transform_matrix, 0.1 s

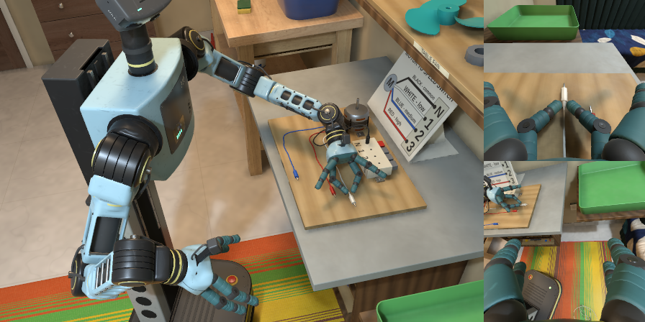R 316 -366 217, 64 42 -64, 40 -90 -19, 112, tips 19 -66 131, 19 66 131, -19 66 131, -19 -66 131. L 545 58 51, 29 -84 -46, -95 -32 0, 112, tips 19 92 115, 19 -92 115, -19 -11 131, -19 11 131. Base. Camera 470 -852 947, -18 73 -66, 98 17 -8
right matrix: 0.653 0.401 0.643 0.316 0.134 -0.896 0.423 -0.366 0.746 -0.190 -0.639 0.217; gripper: 0.112; thumb: 0.019 -0.066 0.131; index: 0.019 0.066 0.131; middle: -0.019 0.066 0.131; ring: -0.019 -0.066 0.131
left matrix: 0.144 -0.948 0.285 0.545 -0.432 -0.319 -0.843 0.058 0.890 -0.002 -0.456 0.051; gripper: 0.112; thumb: 0.019 0.092 0.115; index: 0.019 -0.092 0.115; middle: -0.019 -0.011 0.131; ring: -0.019 0.011 0.131
base: 0.000 0.000 0.000

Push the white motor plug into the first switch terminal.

right matrix: 0.652 0.401 0.643 0.316 0.135 -0.896 0.422 -0.366 0.746 -0.188 -0.639 0.217
left matrix: 0.144 -0.947 0.289 0.548 -0.434 -0.323 -0.841 0.052 0.890 -0.004 -0.457 0.041
